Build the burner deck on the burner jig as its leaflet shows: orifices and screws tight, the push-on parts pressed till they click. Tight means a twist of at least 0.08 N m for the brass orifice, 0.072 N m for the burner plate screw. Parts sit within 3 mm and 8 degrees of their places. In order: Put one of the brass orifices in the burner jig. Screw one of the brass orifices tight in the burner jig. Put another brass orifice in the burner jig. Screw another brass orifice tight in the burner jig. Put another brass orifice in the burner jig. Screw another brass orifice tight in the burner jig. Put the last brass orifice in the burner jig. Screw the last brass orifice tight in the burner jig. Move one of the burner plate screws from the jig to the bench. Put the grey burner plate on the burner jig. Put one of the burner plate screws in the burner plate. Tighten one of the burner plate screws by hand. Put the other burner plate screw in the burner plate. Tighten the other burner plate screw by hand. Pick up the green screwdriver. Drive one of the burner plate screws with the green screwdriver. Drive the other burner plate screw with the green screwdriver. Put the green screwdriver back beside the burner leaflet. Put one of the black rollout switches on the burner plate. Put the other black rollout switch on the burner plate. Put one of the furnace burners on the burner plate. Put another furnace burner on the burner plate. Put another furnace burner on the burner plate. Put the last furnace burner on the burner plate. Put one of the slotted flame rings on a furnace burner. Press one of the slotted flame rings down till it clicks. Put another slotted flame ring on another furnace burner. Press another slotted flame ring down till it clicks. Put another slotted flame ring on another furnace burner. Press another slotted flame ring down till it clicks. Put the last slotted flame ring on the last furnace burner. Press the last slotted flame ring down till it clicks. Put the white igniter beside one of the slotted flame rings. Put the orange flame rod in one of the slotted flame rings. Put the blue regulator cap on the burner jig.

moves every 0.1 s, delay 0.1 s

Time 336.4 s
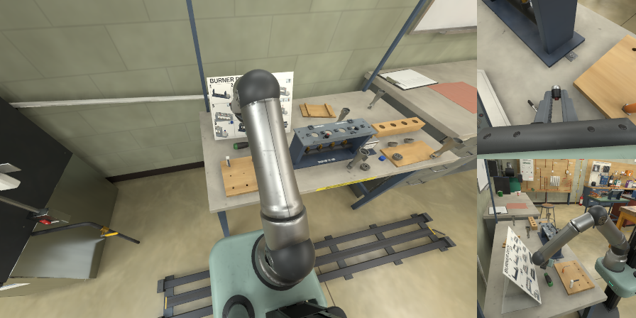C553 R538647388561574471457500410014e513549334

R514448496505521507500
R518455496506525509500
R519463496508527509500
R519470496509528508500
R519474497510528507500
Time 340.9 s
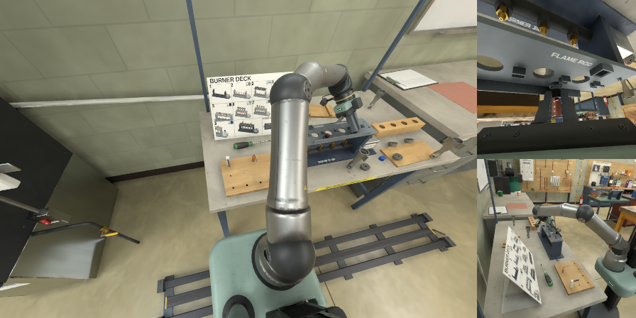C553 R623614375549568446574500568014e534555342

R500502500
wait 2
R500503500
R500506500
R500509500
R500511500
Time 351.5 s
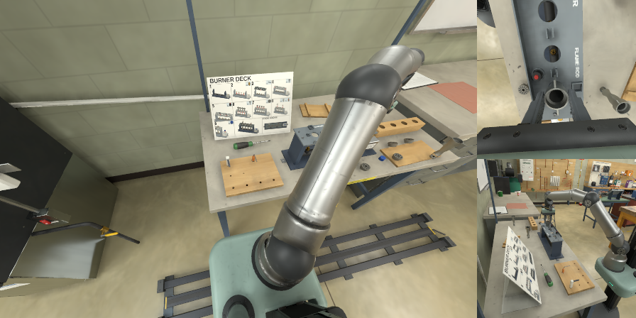C553 R629613385500600501479499598038e563543323

R500504500
R500501500
hold
hold
R500501500500500500510
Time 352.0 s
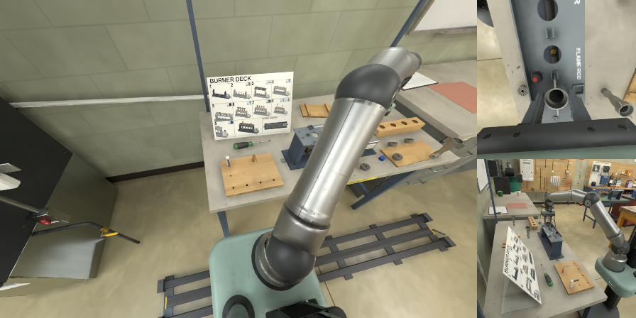C553 R629615385500600501479499598038e563543324

hold
R500501500
hold
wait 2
R500494500
R500487500
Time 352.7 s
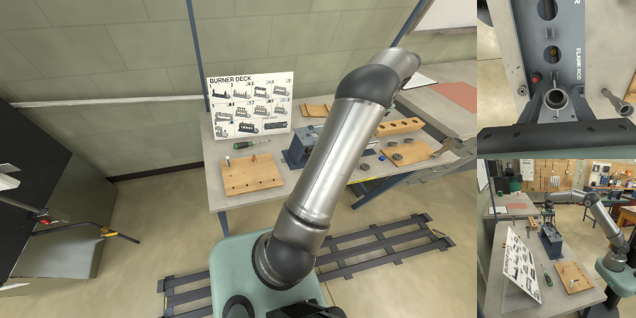C553 R629615385500600501479499598048e563543324

R500478500
R500473500
R500477500
R500485500
R500493500
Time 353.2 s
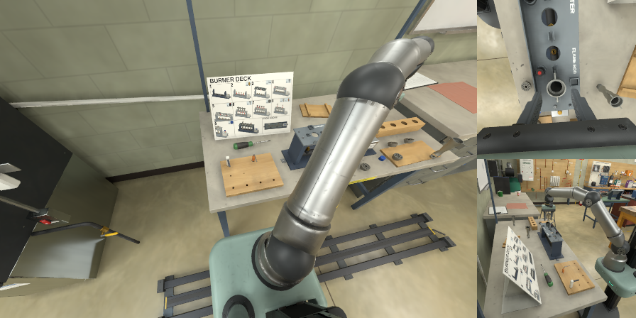C553 R629604385500600501479499598048e563541322

hold
hold
hold
hold
B500496500
B500487500
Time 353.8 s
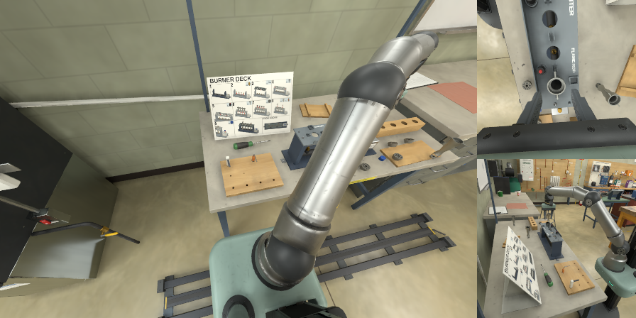C553 R629602384500600501479499598048e563541322

B500474500
B500461500
B500451500
B500444500
B501440500
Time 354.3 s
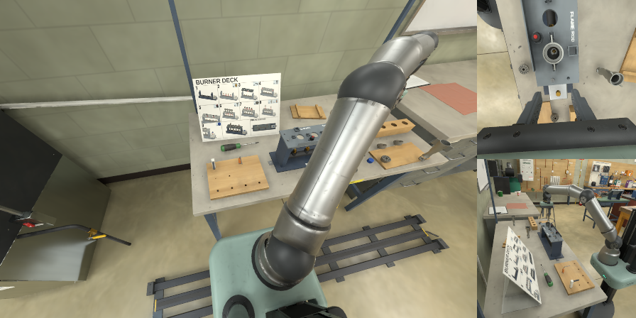C553 R629602384500600501479499598048e560541321

B501440500
B500444500
B500451500
B500459500
B500471500
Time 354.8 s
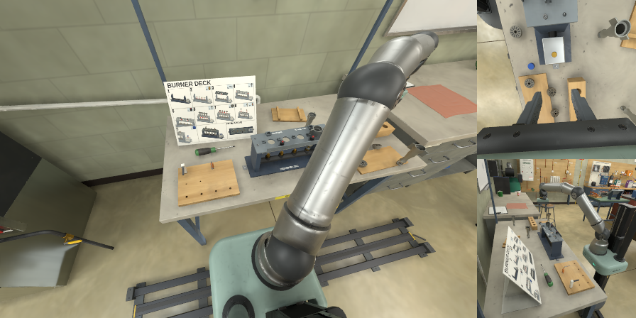C553 R629602384500600501479499598048e561541321

B500484500
hold
hold
hold
hold
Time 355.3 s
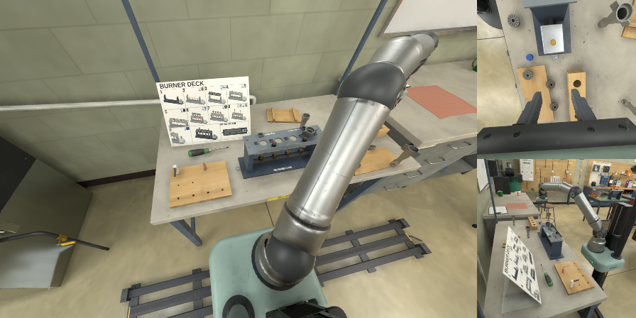C553 R629602385500600501479499598048e564541322

hold
hold
R499492501500499500500
R495483504500498500500
R483477513500492500500
R470478524500485500503
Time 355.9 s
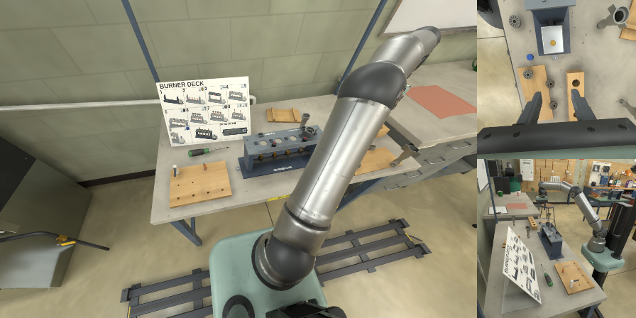C553 R628598385500600501477499597048e563541322

R460489532500480500500
R457503535499478500500
R456514536499478500500
R457521534500478500500
R459527532501479500500
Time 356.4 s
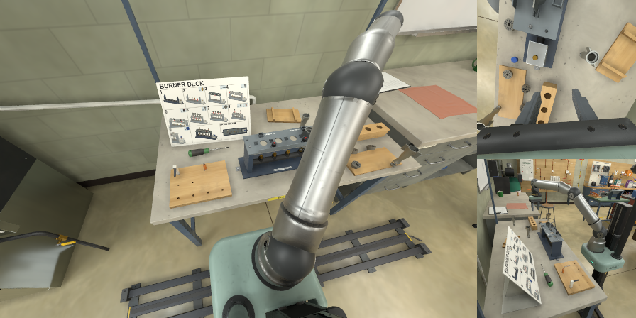C553 R607596402500600500444500583051e557543327

R462534530500481500500
R469539525500485500500
R477541518500489500500
R486533510500493500500
R494523505
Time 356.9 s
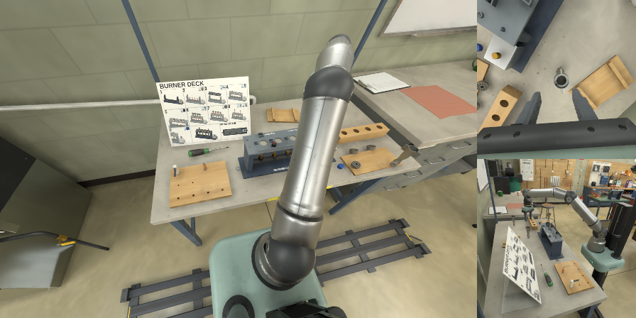C553 R588615417500600500420500560051e550549335

R498511501501499501500
hold
R501499500500500500500
hold
R500500500
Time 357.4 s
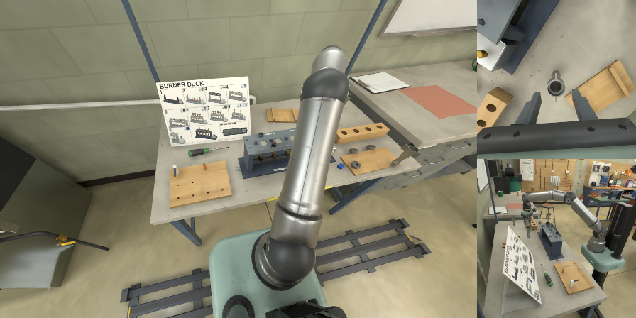C553 R586621418500600500418500558051e550550336

hold
hold
R499500500
hold
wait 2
R500506500500502500500
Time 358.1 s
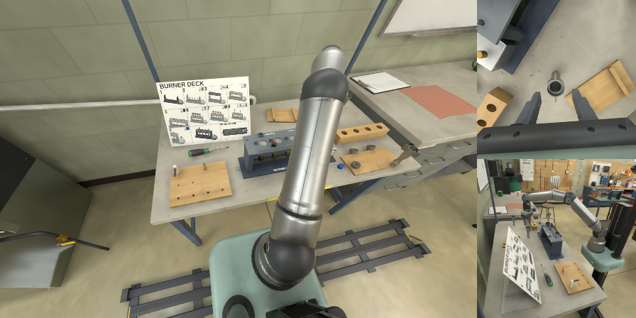C553 R586621418500600500418500558051e550550336

R501513500500504500500
R502520500500505500500
R502524500500505500500
R501520500
R500512500500501499500
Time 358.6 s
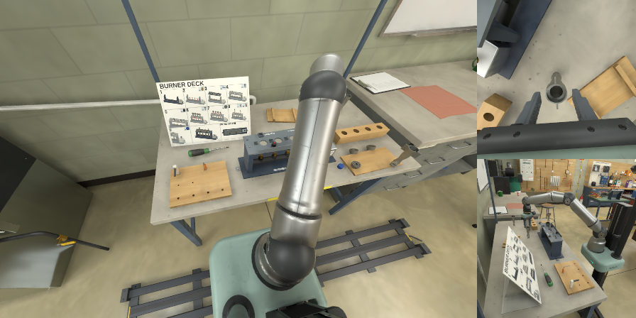C553 R587629418500600500423500563051e550552338

R500505500
R500502500
hold
hold
R500500500500500500460
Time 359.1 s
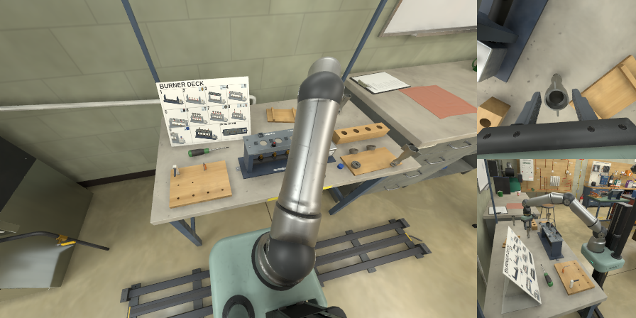C553 R587632418500600500423500564051e550552338

R500500500500500500460
R500500500500500500460
R500500500500500500490
R500500500500500500490
R500500500500500500490
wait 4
R500491500
R500480499500501500500
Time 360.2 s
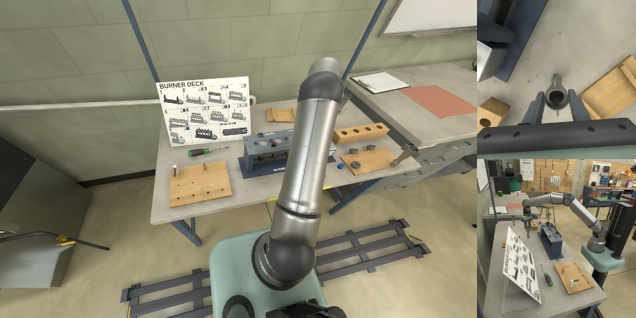C553 R587632418500600500423500564038e550552338

R496465493500503500500
R492454486500505500500
R486450477500508500500
R482452471500511501500
R480455466500513500500
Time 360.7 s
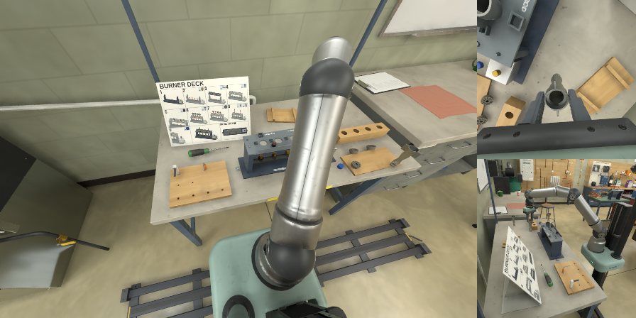C553 R582610410500600500430500572038e546543330

R479458463499514500500
R476461461499515500500
R475465459500516500500
R474468457500516501500
R473473455499517501500
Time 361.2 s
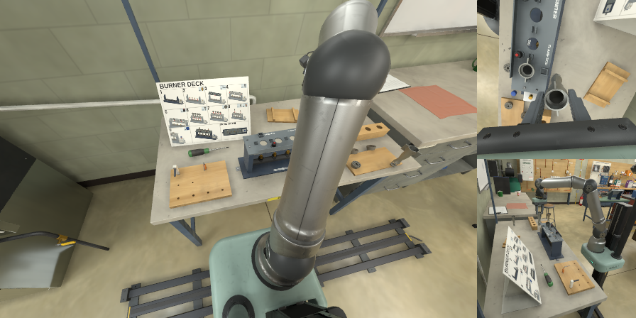C553 R570588388500600501453500588038e537526307

R473487455499517500500
R475500458499516500500
R484511473499511500500
R494515490
R498511498
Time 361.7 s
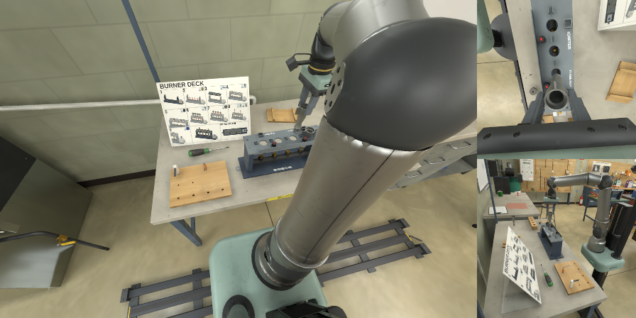C553 R558586369500600500478500597038e535519282

hold
hold
hold
R500505501500501501500
R500511502
R501517501
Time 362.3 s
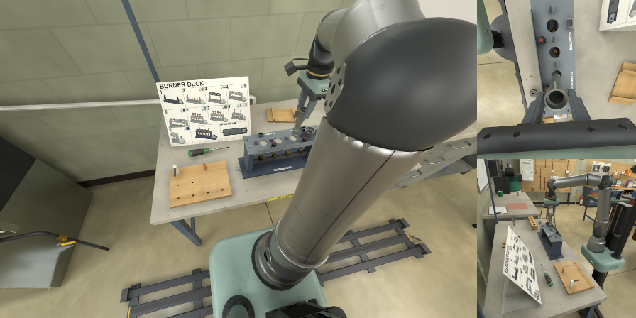C553 R558589369500600500478500598038e535519282

R501520500
R500519500
R500516500
R500512500
R500508500
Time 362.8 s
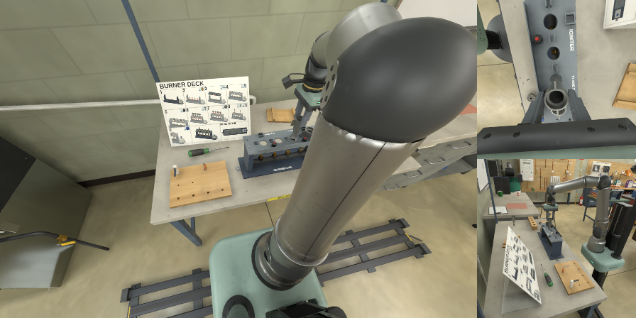C553 R558599369499600499478500598038e535519285

R500504500
R500501500
hold
hold
R500506500
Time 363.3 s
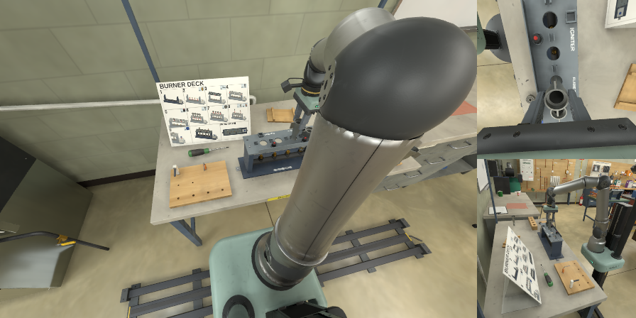C553 R558601369499600499478500598038e535519285

R500514500
R500520500
R500523500
R500519500
R500514500
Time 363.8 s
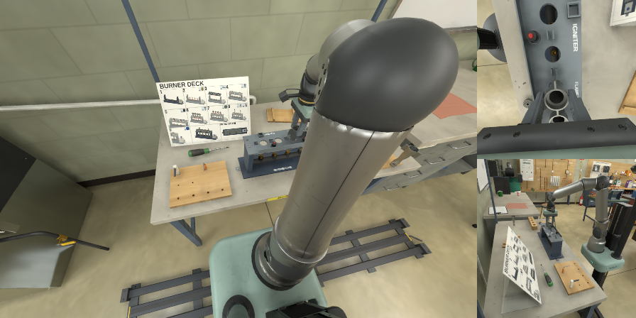C553 R558611369499600499478501598038e534520288

R500509500501500500500
R499508500
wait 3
R500501501500500500510
hold
hold
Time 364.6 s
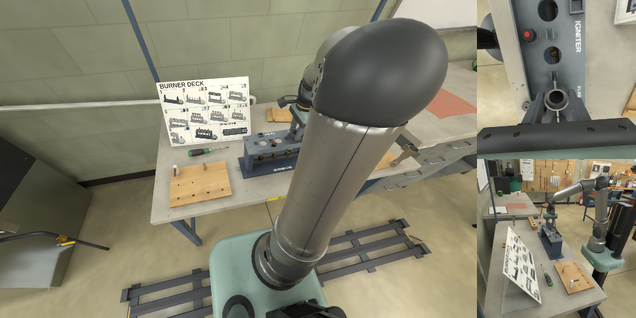C553 R558615369500600500478500598038e534520290

hold
hold
hold
hold
hold
R500494499
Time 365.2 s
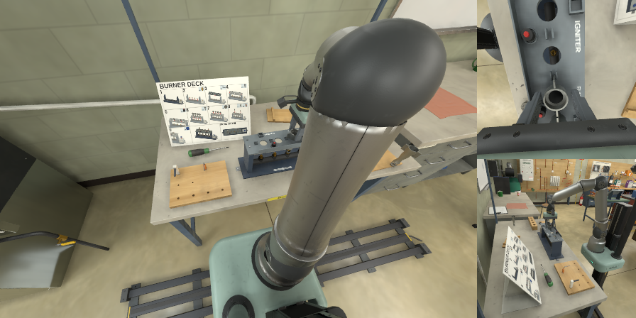C553 R558615369500600500478500598048e534520290

R500487500
R500478500
R500473500
R500477500
R500485500
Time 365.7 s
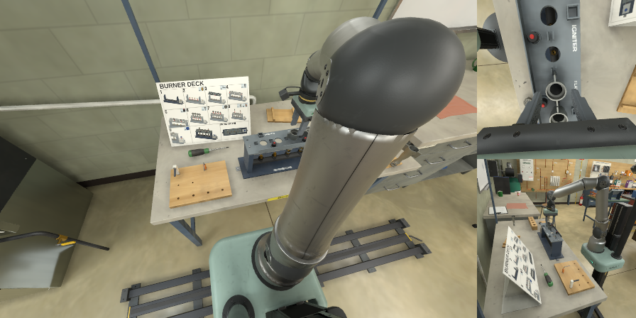C553 R558606369500600500478500598048e535519286

R500492500
hold
hold
hold
hold
B501493500
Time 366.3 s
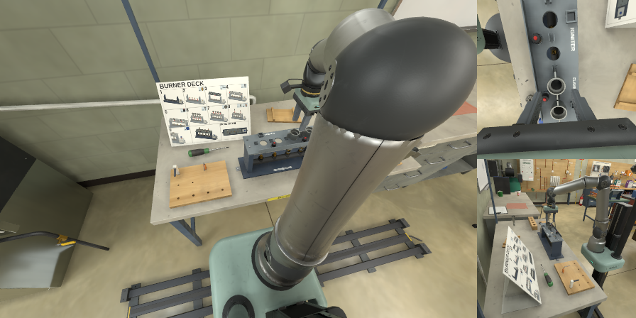C553 R558602369500600500478500598048e535519285

B501481500
B500467500
B500455500
B500446500
B500442500
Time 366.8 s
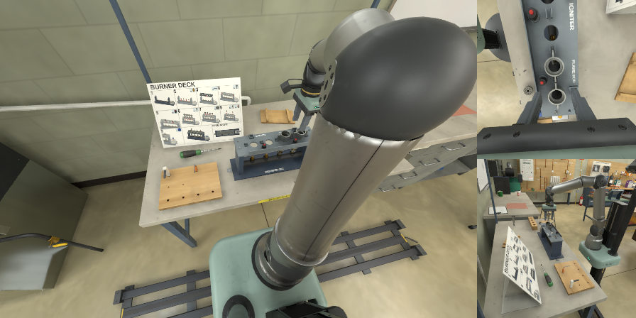C553 R558602369500600500478500598048e535519285

B501441500
B501443500
B500448500
B500457500
B500468500
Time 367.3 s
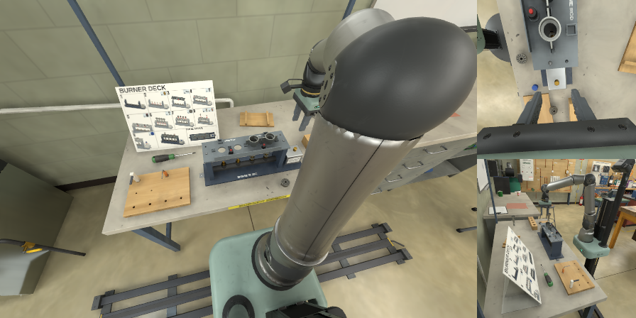C553 R558602369500600500478500598048e534519285

B500481500
hold
hold
hold
hold
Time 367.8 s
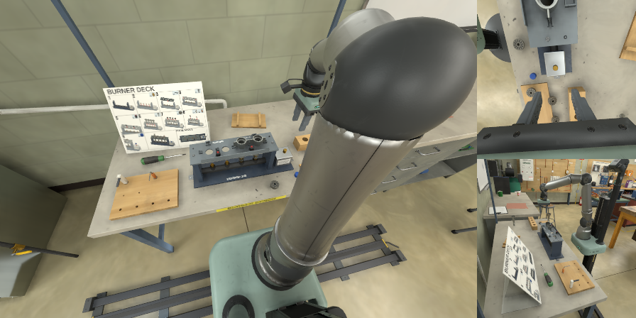C553 R558602369500600500478500598048e535519285

hold
R502491499500501500500
R508482498500504500500
R524477493500512500500
R541478489500521500503
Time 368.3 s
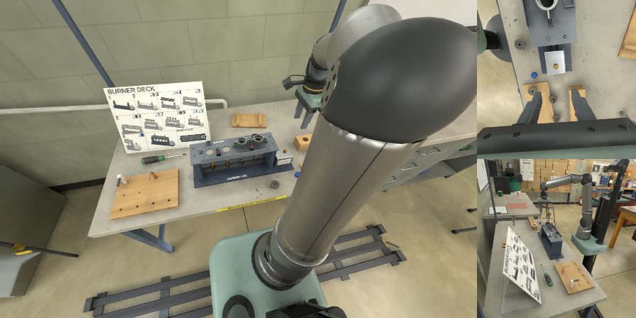C553 R560598369500600500481500598048e535519284

R552486485500526500500
R557496483500529500500
R559503483500530500500
R558509483500530500500
R557514484500529499500
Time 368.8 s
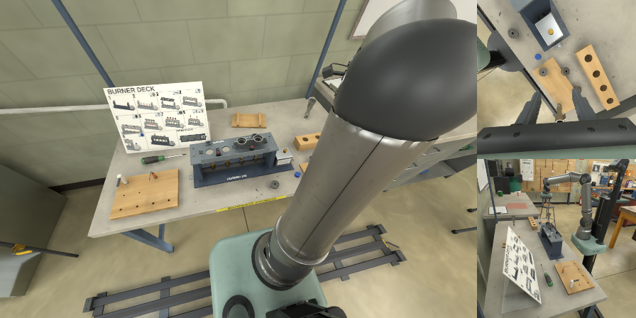C553 R588592361499600500530500595051e539519286

R556518484500529499500
R555524484500528500500
R552528485500526500500
R546534487500523499500
R537537489500519499500
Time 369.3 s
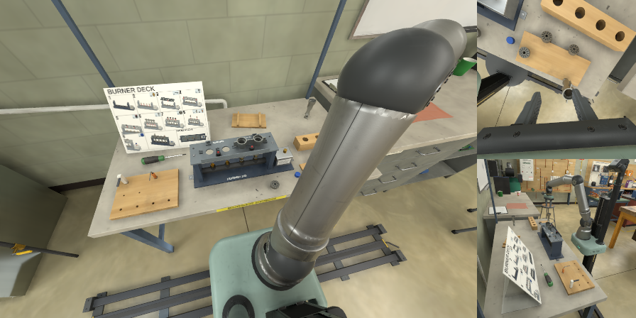C553 R619604352499600500576501566051e548525300

R522532493500511499500
R509523497500505499500
R502512500
hold
hold
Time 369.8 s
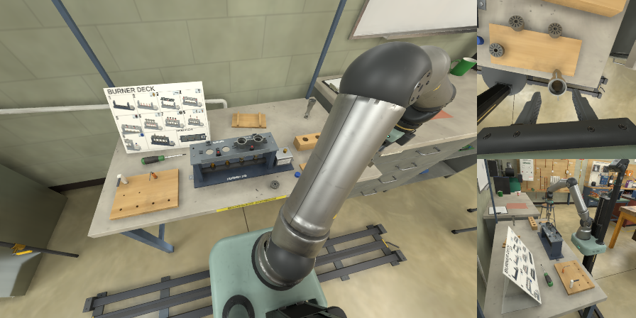C553 R630618349500600500587500549051e554530309

hold
R500506500
R500512500
R500519501500501501500
R500523500
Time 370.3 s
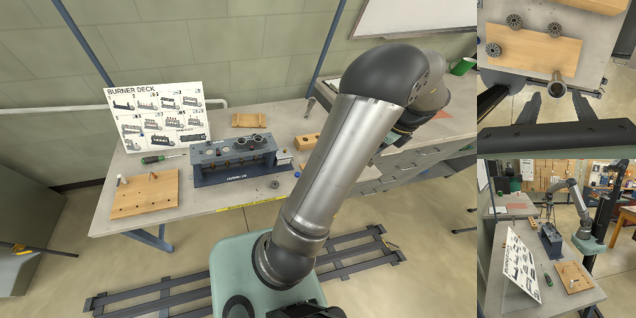C553 R630622349500600500587500549051e555530310

R500520500
R500512500
R500505500
hold
R500500500
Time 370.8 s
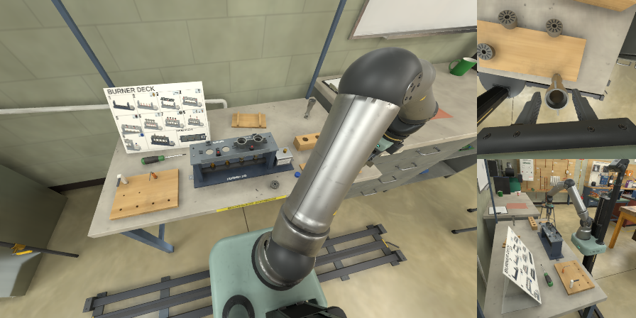C553 R630630349499600500587501549051e557533313

R500500500500500500460
R500500500500500500460
R500500500500500500460
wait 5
R500492500
R498481500
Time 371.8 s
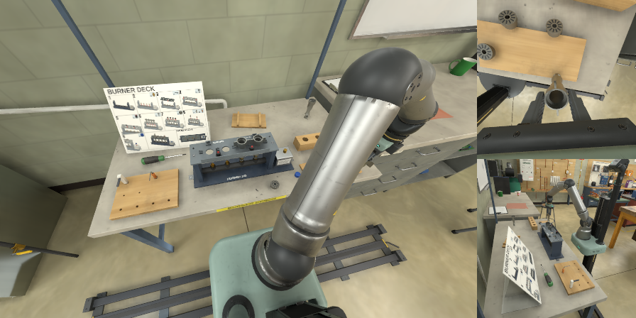C553 R630630349499600500587501549038e557533313

R486469500500497500500
R473461502500493500500
R461459502500490500500
R454463501500488500500
R451467502500487500500
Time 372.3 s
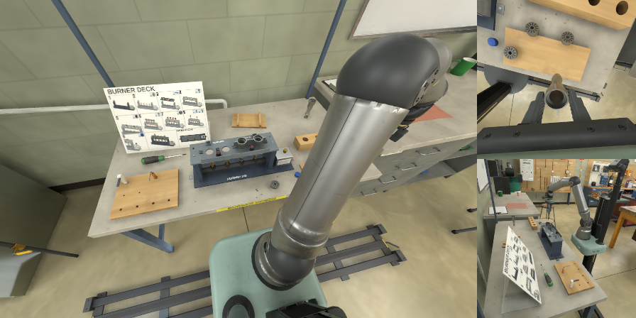C553 R619613349500600500582500557038e548525302

R449469502499486501500
R447472502499486501500
R446473502500486500500
R445475502500485500500
R445476503500485501500
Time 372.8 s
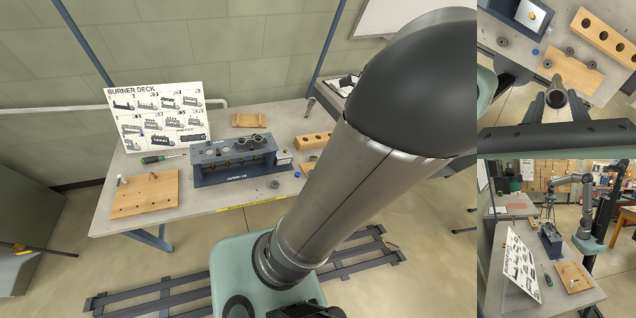C553 R590596350500600500565500576038e539518278

R444477503500486501500
R444478502499485501500
R443480502499485501500
R443482503500485500500
R443483503500485500500
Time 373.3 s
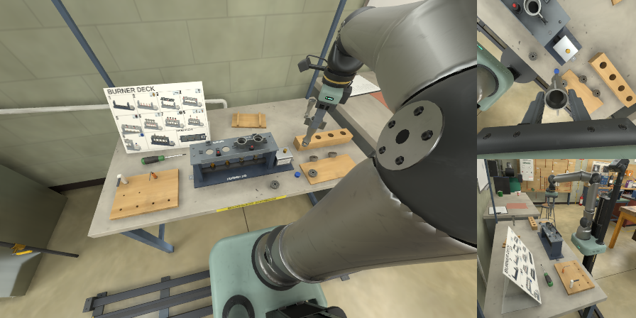C553 R559583351500600500540501591038e538517264

R442484503500485501500
R441486503500485501500
R441488502500484500500
R441492502500484500500
R441495502500484501500
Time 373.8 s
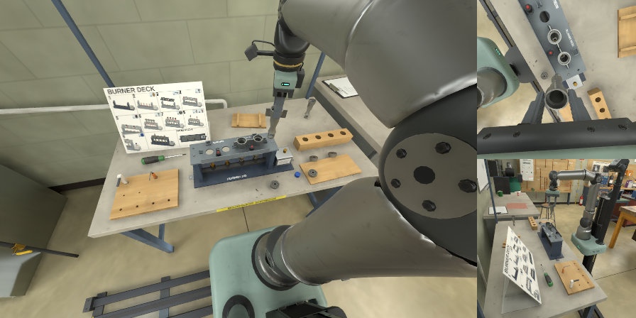C553 R527575352500600500512500599038e537517262

R441501503500484501500
R443508503500485501500
R450519502500487501500
R460528501500490500500
R476528501500494500500
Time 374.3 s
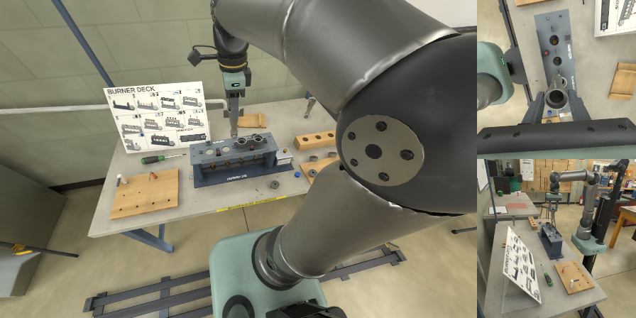C553 R496578353500600500483500598038e532517270

R491522500
R499511499
R500503500
hold
hold
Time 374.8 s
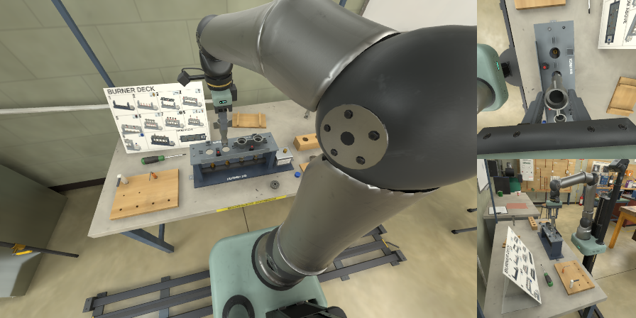C553 R489588353500600500477500597038e530517273

hold
R502504500
R502510501
R502517501499500500500
R501521500
R500519500
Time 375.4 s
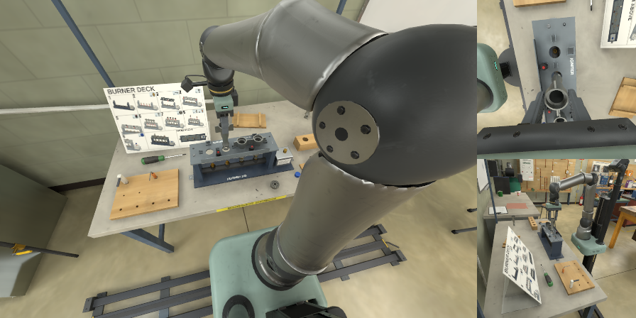C553 R490594353500600499478501597038e530518274

R500516500
R500513500
R500509500
hold
hold
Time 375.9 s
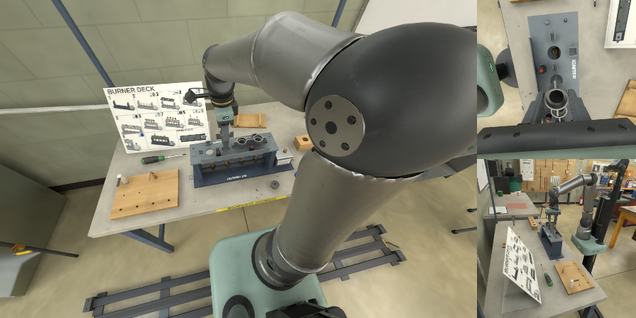C553 R490601353500600499478501597038e529518276

hold
R500507500
R500515500
R500520500
R500522500
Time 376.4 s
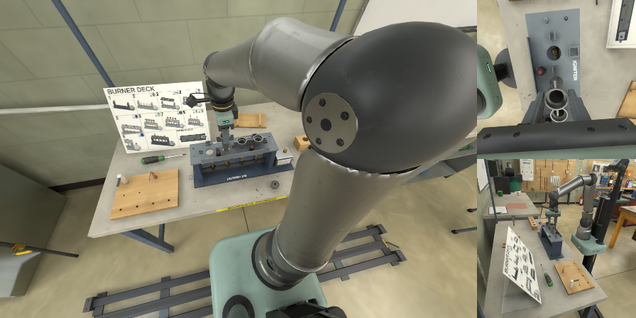C553 R490605353500600499478501597038e528518277

R500519500
R502517500
R502511500
R501507500
R501504500
